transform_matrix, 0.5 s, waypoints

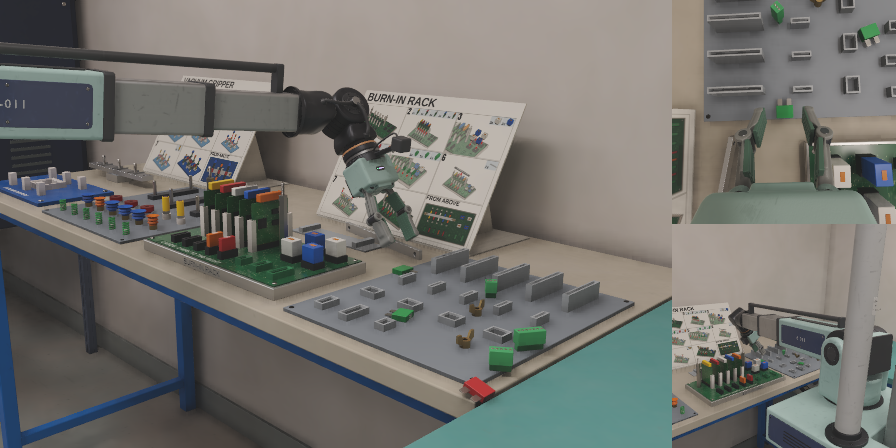R 756 -272 64, 0 -57 -82, -100 0 0, 47. Base. Camera -149 -1077 390, 67 70 -25, 73 -69 0
matrix: 0.001 -1.000 0.002 0.756 -0.820 -0.002 -0.573 -0.272 0.573 -0.001 -0.820 0.064; gripper: 0.047
base: 0.000 0.000 0.000

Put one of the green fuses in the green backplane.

matrix: 0.001 -1.000 0.003 0.756 -0.813 -0.003 -0.582 -0.279 0.582 -0.001 -0.813 0.020
